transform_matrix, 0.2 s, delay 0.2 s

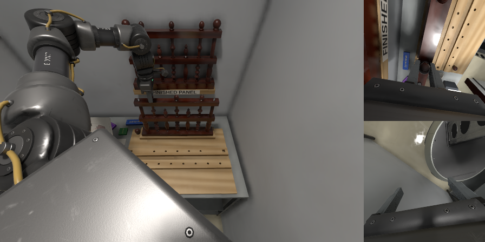R 9 -299 621, 1 2 -100, 1 100 2, 110. L 455 532 1110, 1 0 -100, -77 -64 -1, 23. Base. Head 39 50. Camera 108 46 1610, 50 41 -76, 63 -78 0
right matrix: -1.000 0.010 0.009 0.009 0.011 1.000 0.021 -0.299 -0.009 0.021 -1.000 0.621; gripper: 0.110
left matrix: 0.637 -0.771 0.007 0.455 -0.771 -0.637 0.001 0.532 0.004 -0.006 -1.000 1.110; gripper: 0.023
base: 0.000 0.000 0.000
head: 0.682 0.871

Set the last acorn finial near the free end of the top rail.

right matrix: -1.000 0.010 0.008 0.010 0.010 1.000 0.019 -0.298 -0.007 0.019 -1.000 0.622
left matrix: 0.637 -0.771 0.000 0.454 -0.771 -0.637 -0.005 0.531 0.004 0.003 -1.000 1.109; gripper: 0.036
head: 0.681 0.871
